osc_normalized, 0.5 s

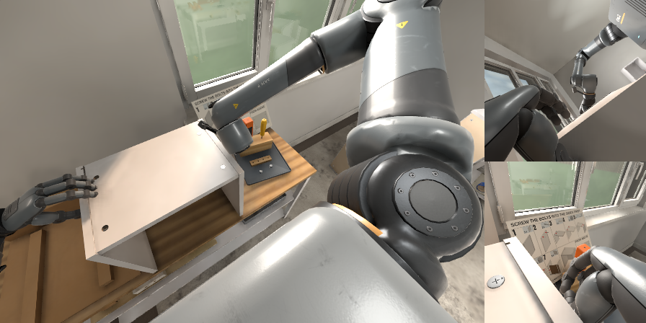R 518 -214 1048, 39 27 -88, 55 -83 -1, 0, tips 15 44 106, 24 52 109, 6 44 69, -13 41 61. L 473 198 1108, 1 -80 -61, 0 61 -80, 64, tips 17 -2 123, 27 -83 124, 6 -83 125, -16 -84 121. Base. Head -33 54. Camera 109 -39 1519, 50 -32 -80, -54 -84 0

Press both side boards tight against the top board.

[-0.004, 0.007, 0.002, 0.000, 0.000, 0.000, 1.00, 0.000, 0.000, 0.000, 0.001, -0.001, 0.005, 0.000, 0.001, 0.012, -0.001, -0.004, 0.010, 0.000, -0.004, 0.006, -0.019, 0.009, 0.006, -0.01, 0.002, -0.047, -0.008, 0.000, 0.000, 0.000, 0.000, 0.000, 0.000, 0.000, 0.000, 0.000, 0.000, 0.000, 0.000, 0.000, 0.000]
